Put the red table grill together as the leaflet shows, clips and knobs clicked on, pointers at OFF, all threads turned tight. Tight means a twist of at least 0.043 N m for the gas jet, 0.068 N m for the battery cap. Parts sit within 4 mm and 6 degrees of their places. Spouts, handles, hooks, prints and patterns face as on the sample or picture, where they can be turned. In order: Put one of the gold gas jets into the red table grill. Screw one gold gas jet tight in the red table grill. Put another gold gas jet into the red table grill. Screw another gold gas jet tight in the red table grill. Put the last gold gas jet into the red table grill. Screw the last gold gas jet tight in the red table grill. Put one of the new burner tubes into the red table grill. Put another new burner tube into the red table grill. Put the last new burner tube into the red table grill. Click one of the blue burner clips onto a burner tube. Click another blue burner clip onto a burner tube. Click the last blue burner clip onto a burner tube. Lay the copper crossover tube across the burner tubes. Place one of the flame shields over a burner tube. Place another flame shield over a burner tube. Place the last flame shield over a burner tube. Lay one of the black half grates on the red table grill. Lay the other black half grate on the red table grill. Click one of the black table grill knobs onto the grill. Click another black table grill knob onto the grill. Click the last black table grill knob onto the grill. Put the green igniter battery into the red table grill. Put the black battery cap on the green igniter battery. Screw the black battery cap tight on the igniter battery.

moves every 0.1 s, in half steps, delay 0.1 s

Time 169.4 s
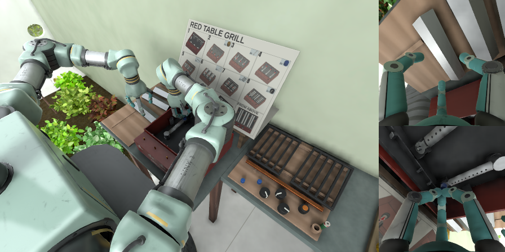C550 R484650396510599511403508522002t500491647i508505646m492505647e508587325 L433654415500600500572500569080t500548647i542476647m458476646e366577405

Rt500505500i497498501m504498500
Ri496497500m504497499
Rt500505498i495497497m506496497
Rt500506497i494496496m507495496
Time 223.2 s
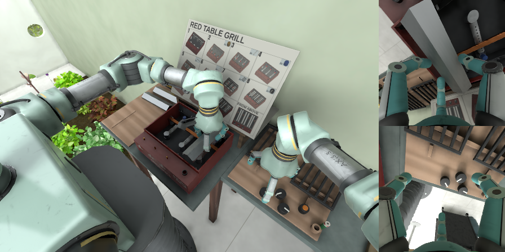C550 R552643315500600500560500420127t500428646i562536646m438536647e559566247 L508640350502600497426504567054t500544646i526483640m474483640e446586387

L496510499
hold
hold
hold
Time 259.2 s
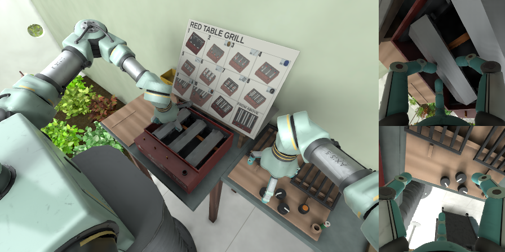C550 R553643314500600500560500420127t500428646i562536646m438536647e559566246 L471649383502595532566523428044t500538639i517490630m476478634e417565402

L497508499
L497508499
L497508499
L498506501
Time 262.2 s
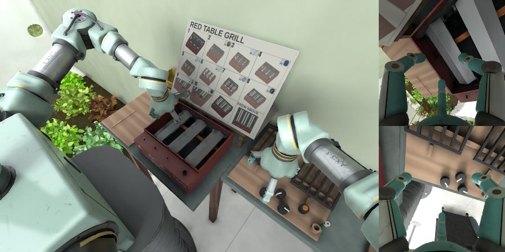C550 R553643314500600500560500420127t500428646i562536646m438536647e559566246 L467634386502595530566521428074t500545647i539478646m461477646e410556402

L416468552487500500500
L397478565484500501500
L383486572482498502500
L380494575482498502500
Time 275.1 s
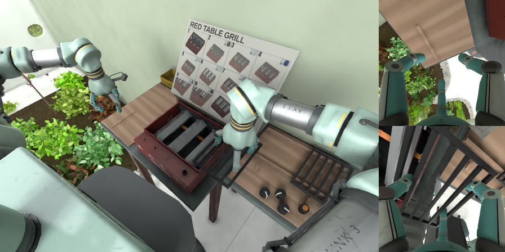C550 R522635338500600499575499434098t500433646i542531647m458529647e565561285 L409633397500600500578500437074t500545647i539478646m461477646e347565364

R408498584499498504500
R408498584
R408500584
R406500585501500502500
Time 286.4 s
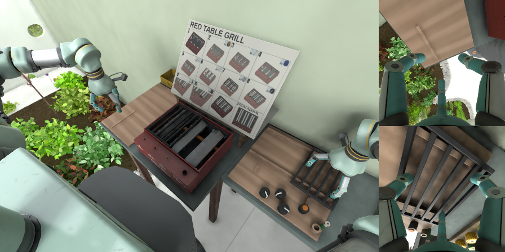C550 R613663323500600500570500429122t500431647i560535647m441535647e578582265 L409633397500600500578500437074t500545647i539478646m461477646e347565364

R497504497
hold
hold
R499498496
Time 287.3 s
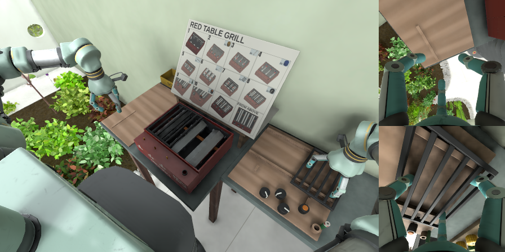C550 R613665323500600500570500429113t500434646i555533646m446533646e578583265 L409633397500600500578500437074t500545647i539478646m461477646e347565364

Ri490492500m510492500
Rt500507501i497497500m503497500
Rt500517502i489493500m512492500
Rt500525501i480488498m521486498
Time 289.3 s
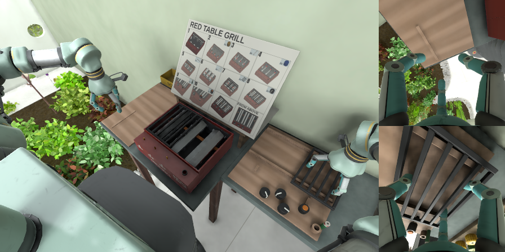C550 R613664323500600500570500429097t500432646i541529647m458530646e578582264 L409633397500600500578500437074t500545647i539478646m461477646e347565364

R497478497
R495468498
R494452496
R490438495
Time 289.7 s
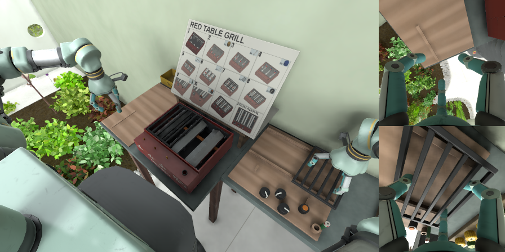C550 R613660322500600500570500429097t500432646i541529647m458530646e578579263 L409633397500600500578500437074t500545647i539478646m461477646e347565364

R485432493
R459440493
R432450492
R402458491
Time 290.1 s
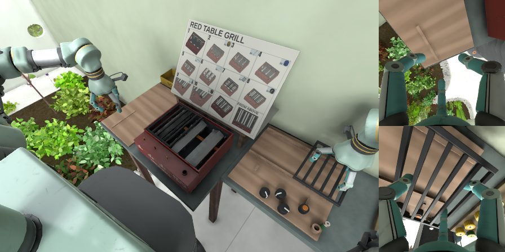C550 R605649321500600500570500429097t500433646i541529647m458530646e580572258 L409633397500600500578500437074t500545647i539478646m461477646e347565364

R384460489499498503500
R375460488
R372462489501498502500
R372462489501498502500
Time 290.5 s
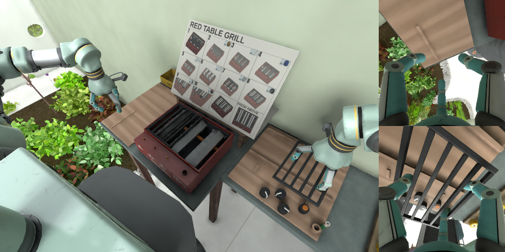C550 R583643320500600500571500430097t500433646i541529647m458530646e581567251 L409633397500600500578500437074t500545647i539478646m461477646e347565364

R372462489
R372462489499498503500
R372460491
R372464497501498502500
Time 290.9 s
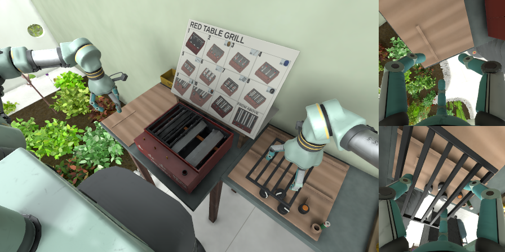C550 R563638318500600500572500430097t500433646i541529647m458530646e581563252 L409633397500600500578500437074t500545647i539478646m461477646e347565364

R372468508501498502500
R376474526
R380482543
R388490562
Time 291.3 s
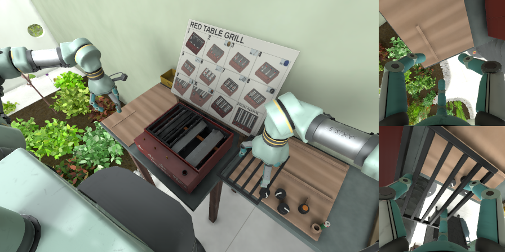C550 R541634322500600500572500431097t500433646i541529647m458530646e577561264 L409633397500600500578500437074t500545647i539478646m461477646e347565364

R394496574
R401502580499500503500
R404504584499500504500
R408504584
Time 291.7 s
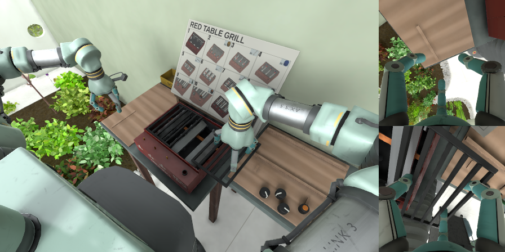C550 R523635337500600499572499431097t500433646i541529647m458530646e566562284 L409633397500600500578500437074t500545647i539478646m461477646e347565364

R411502581
R425504570501498504500
R438506555
R463510534501500502500
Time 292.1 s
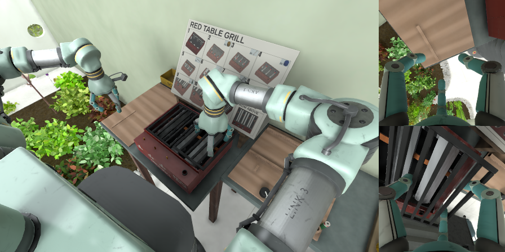C550 R508637350498600498573500431097t500433646i541529647m458530646e554564298 L409633397500600500578500437074t500545647i539478646m461477646e347565364

R482514517
R495510504
hold
R501496497
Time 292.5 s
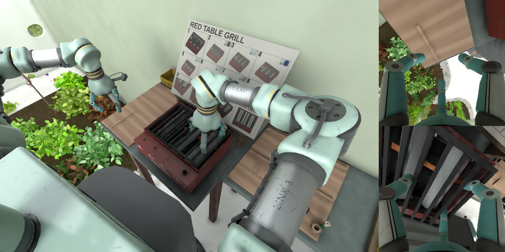C550 R506640353498600498572500431097t500433646i541529647m458530646e552566301 L409633397500600500578500437074t500545647i539478646m461477646e347565364

hold
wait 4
R503492497
hold
hold
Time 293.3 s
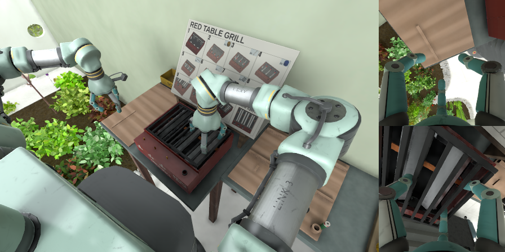C550 R506640353498600498572500431097t500433646i541529647m458530646e552566301 L409633397500600500578500437074t500545647i539478646m461477646e347565364

hold
hold
hold
R499494496
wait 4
R499498498501500504500
R499502498
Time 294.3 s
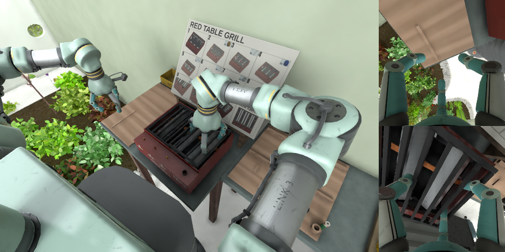C550 R506640353498600498572501431097t500433646i541529647m458530646e552567301 L409633397500600500578500437074t500545647i539478646m461477646e347565364

R499504498502500506500
R499506498502500506500
R499506498
R501508497499500504500
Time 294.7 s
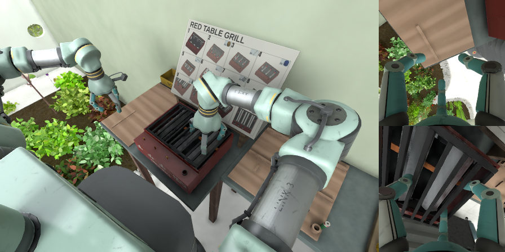C550 R506643353495600499572503431097t500433646i541529647m458530646e553569301 L409633397500600500578500437074t500545647i539478646m461477646e347565364

R504504499
R508502497
R509498497
R507498496501500497500
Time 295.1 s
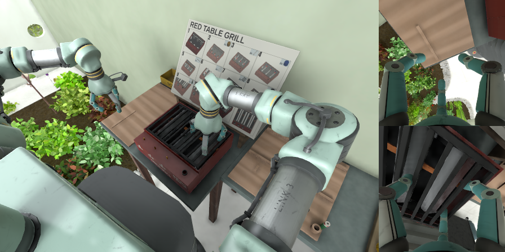C550 R507644354494600498572503431097t500433646i541529647m458530646e553570300 L409633397500600500578500437074t500545647i539478646m461477646e347565364

R503498497504500494500
R501500496504500492500
R501500496504500494500
R501502496
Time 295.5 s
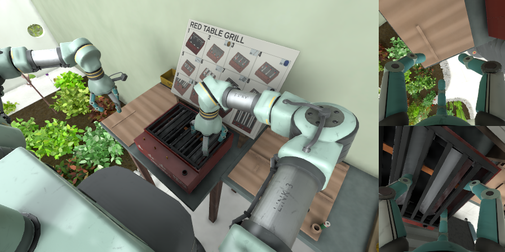C550 R507645354498600500573502431097t500432646i540529647m458530646e553570301 L409633397500600500578500437074t500545647i539478646m461477646e347565364

R499502496
R499504496
R497502497500500500500
hold
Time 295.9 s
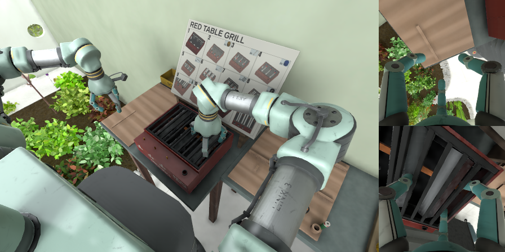C550 R507647353499600501573501431097t500433646i540529647m458530646e553571301 L409633397500600500578500437074t500545647i539478646m461477646e347565364

hold
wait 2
Ri482486496m519485497
R501498496499500498500t500521501i487489498m514488499
R499496498t500510501i502497501m499497501
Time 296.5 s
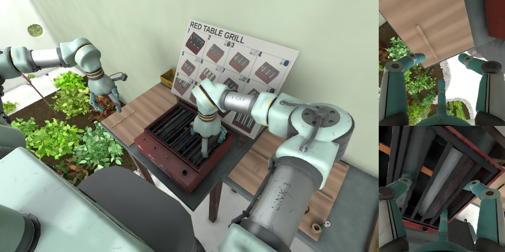C550 R507647354499600501573501431096t500433646i540530647m459531646e552571301 L409633397500600500578500437074t500545647i539478646m461477646e347565364

Rt500500501i516505501m486504501
Rt500497501i519507500m483506500
Rt500497500i520507498m482505498
Ri512502498m487501498
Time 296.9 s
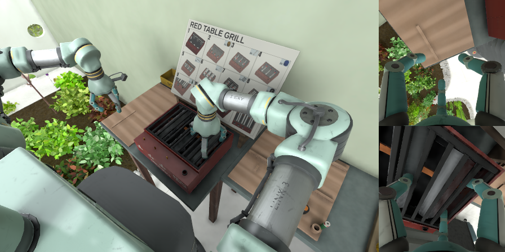C550 R506647354500600500573500431117t500431647i555535648m445536648e552570302 L409633397500600500578500437074t500545647i539478646m461477646e347565364

Ri504499499m495499499
Rm500498500
Ri499499500
Ri499499500
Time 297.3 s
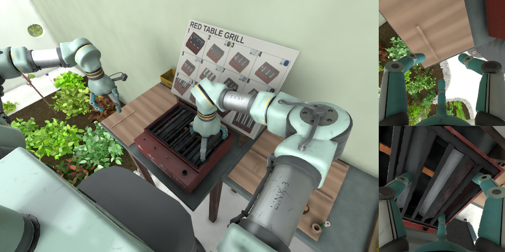C550 R507647354500600500573500431125t500430646i562536646m439535646e552570302 L409633397500600500578500437074t500545647i539478646m461477646e347565364

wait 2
R499484498
R499470498
R499456498
R501452496t500504500i496498500m505497500
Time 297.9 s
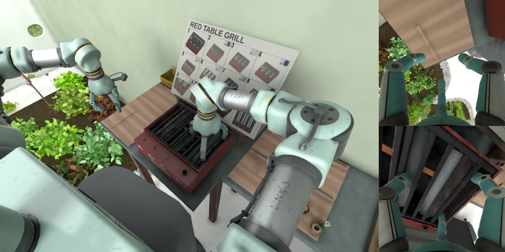C550 R506644354500600500573500431125t500430646i561535646m439535646e552568302 L409633397500600500578500437074t500545647i539478646m461477646e347565364

R504454492500504500500t500512500i489494500m511493500
R509460489498508501500i489494500m511493500
R520470478498520501500t500508500i489494500m511493500
R535478467500534500500t500505500i489494500m511494500
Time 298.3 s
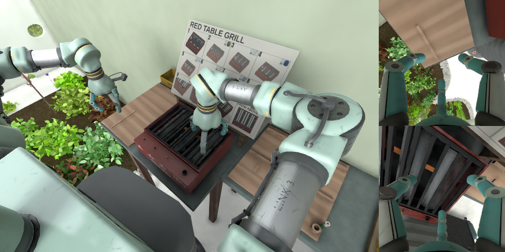C550 R507637353500600500570500429102t500440646i551529646m449529646e553563300 L409633397500600500578500437074t500545647i539478646m461477646e347565364

R552486453500550500500t500504500i489494500m511494500
R562492441500560500500t500506500i489494500m511494500
R568502434500568500500t500508500i490494500m511494500
R570508432500570500500t500509500i490494500m510494500
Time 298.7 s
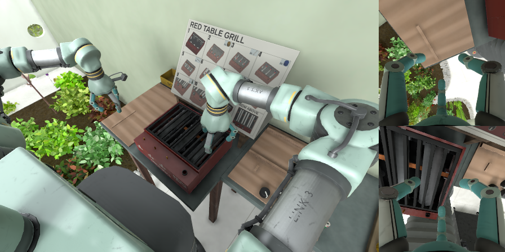C550 R516635345500600500546500411078t500447646i538522646m462522646e562563290 L409633397500600500578500437074t500545647i539478646m461477646e347565364

R570516432500572500500t500512500i490494500m510494500
R570520432500572500500t500512500i491495500m504498500
R572528431500572500500t500512500i496498500m504498500
R572532433498572501500t500512500i497498500m503499500
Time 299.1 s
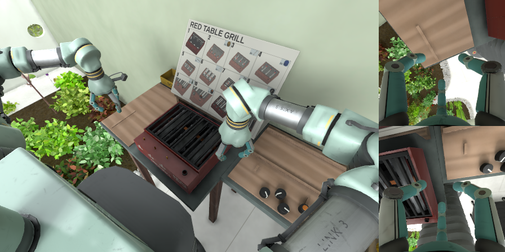C550 R529638333500600501503501400053t500461646i527516647m472516646e572568276 L409633397500600500578500437074t500545647i539478646m461477646e347565364

R572536433498572501500t500503499i494496498m507496498
R570538434499572498500t500502500i499499500m502499500
R570538432499570498500t500504499i496498499m504498499
R566538433500568500500t500512497i489494496m511494496
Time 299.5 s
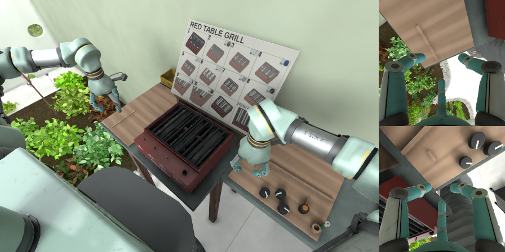C550 R543646320500600500454500411041t500469646i523513646m476514646e579574261 L409633397500600500578500437074t500545647i539478646m461477646e347565364

R560534441500560500500t500500501i500500501m500500501
R550532453500550500500t500498502i505503502m495502502
R533524468500534500500t500496502m493504503
R519518481500520500500
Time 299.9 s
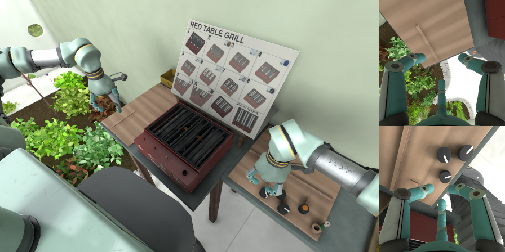C550 R552651312500600500430500429038t500471647i523513646m477513646e582579249 L409633397500600500578500437074t500545647i539478646m461477646e347565364

R508510491
hold
hold
hold
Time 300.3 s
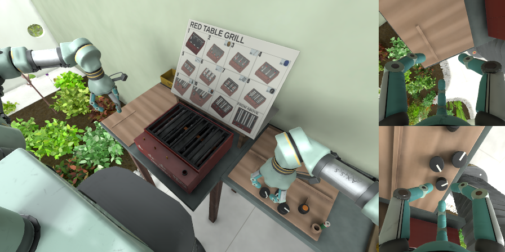C550 R554653311500600500426500433042t500471647i525515647m475514647e582580248 L409633397500600500578500437074t500545647i539478646m461477646e347565364

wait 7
R499498498
hold
hold
R499502498500502500500
R499508498
R499512498
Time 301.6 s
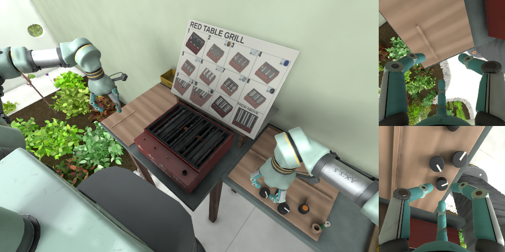C550 R554654311500600500425500434042t500471647i525515647m475514647e582580248 L409633397500600500578500437074t500545647i539478646m461477646e347565364

R499514498500502500500
R499518498
R501522496
R501524496
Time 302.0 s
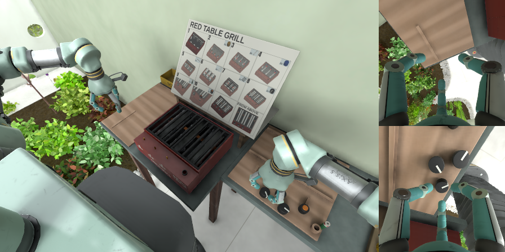C550 R554657311500600500425500434042t500471647i525515647m475514647e582582249 L409633397500600500578500437074t500545647i539478646m461477646e347565364

R501524497
R499522498
R499516498
R499510498
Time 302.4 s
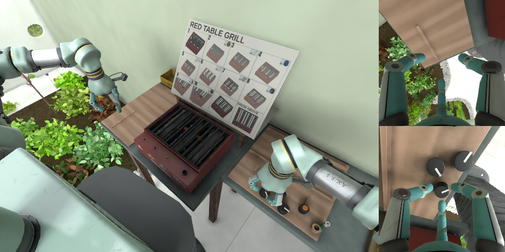C550 R554662311500600500425500434042t500471647i525515647m475514647e582585249 L409633397500600500578500437074t500545647i539478646m461477646e347565364

R499508498
hold
hold
hold
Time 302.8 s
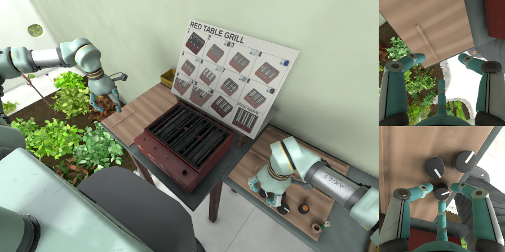C550 R554663311500600500425500434042t500471647i525515647m475514647e582585249 L409633397500600500578500437074t500545647i539478646m461477646e347565364

Rt500509500i492496500m505497500
Rt500511500i491495500
Rt500506500i495497500m505497500
Rm505497500
Rt500503499i497497499m502499499
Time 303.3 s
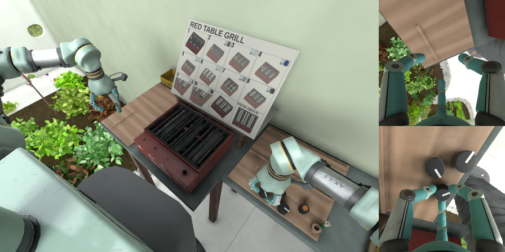C550 R554663311500600500425500434029t500479647i519512647m479512647e582585249 L409633397500600500578500437074t500545647i539478646m461477646e347565364

Rt500511496i487492494m510494495
Rt500518492i479488488m518490490
Ri479488488m518489490
hold
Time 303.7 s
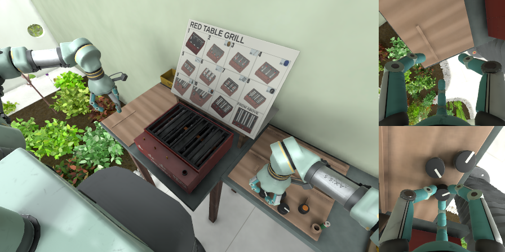C550 R554663311500600500425500434026t500481647i518511647m481511646e582585249 L409633397500600500578500437074t500545647i539478646m461477646e347565364

Ri481487489
Rm519490490
hold
hold
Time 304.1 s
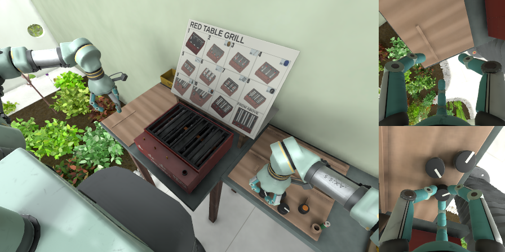C550 R554663311500600500425500434025t500481647i518511647m481511646e582585249 L409633397500600500578500437074t500545647i539478646m461477646e347565364

R501494497
R501490497
R499486498
R499480498
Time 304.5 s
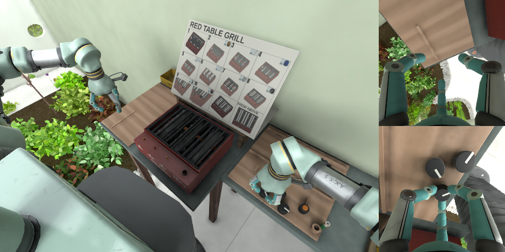C550 R554662311500600500425500434025t500481647i518511647m481511646e582585249 L409633397500600500578500437074t500545647i539478646m461477646e347565364

R499472496
R499464498
R494454500500502500500
R485446505500504500500
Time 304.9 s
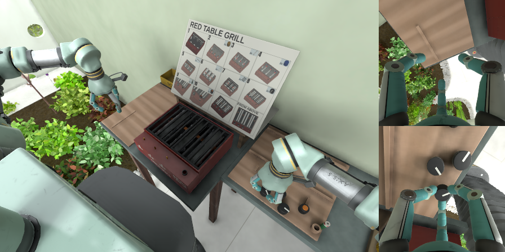C550 R554656311500600500425500434025t500481647i518511647m481511646e582582248 L409633397500600500578500437074t500545647i539478646m461477646e347565364

R463442515500508500500
R439438527500514500500
R410438541500520500500e478472584
R390438548500524500500
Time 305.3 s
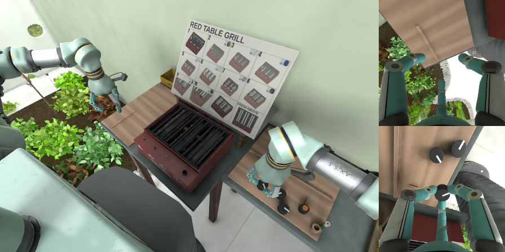C550 R546647315500600500421500439025t500481647i518511647m481511646e581577256 L409633397500600500578500437074t500545647i539478646m461477646e347565364

R377442555500528500500
R371444557500528500500
R369452557500528500500
R371460557500528500500
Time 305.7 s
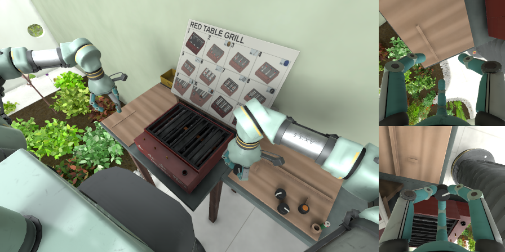C550 R525637325500600500412500453025t500481647i518511647m481511646e572573277 L409633397500600500578500437074t500545647i539478646m461477646e347566364

R373470556500530500500
R374476558501530502500
R371484557501530502500
R371490557501528502500
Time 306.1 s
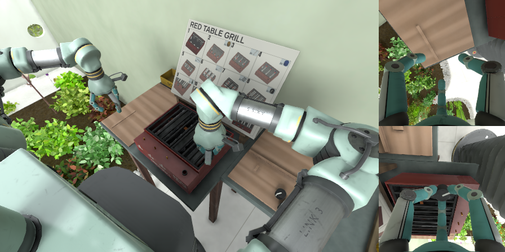C550 R502632335500600500405500470025t500481647i518511647m481511646e557573297 L409633397500600500578500437074t500545647i539478646m461477646e347566364

R371494557500528500500i481488489m518489490
R373496556500528500500
R373500556502530499500
R373504556503530501500
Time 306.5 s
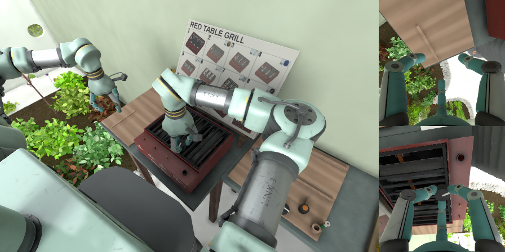C550 R476632347501600499401501489025t500481647i518511647m481511646e536574313 L409633397500600500578500437074t500545647i539478646m461477646e347566364

R373508556503528501500t500517491i479488488m519488489
R379510554503526501500t500519490i477486486m521487487
R393512547503524501500t500521489i475484484m524486485
R412514539503520501500i474483483m525485484
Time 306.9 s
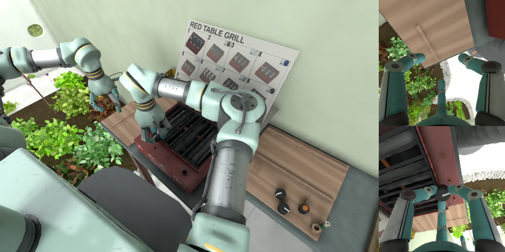C550 R456634357500600499400500504025t500481646i518511646m481511646e514577322 L409633397500600500578500437074t500545647i539478646m461477646e347566364

R441516524501514502500
R467518514t500515493i480487489m519489490
R487520505i481488489m518489490
R497518499502502499500
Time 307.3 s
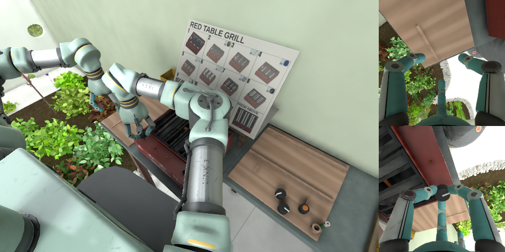C550 R446637361500600499401500513025t500481646i518511647m481511646e505579323 L409633397500600500578500437074t500545647i539478646m461477646e347566364

hold
hold
R499498496
hold
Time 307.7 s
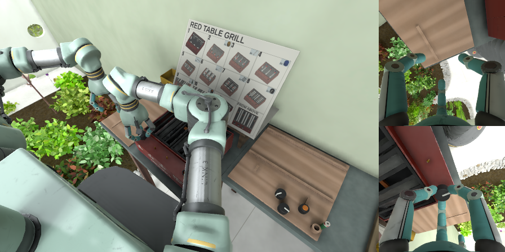C550 R446639361500600500401500513025t500481646i518511647m481511646e505580323 L409633397500600500578500437074t500545647i539478646m461477646e347566364

hold
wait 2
R502498495
hold
R502498495
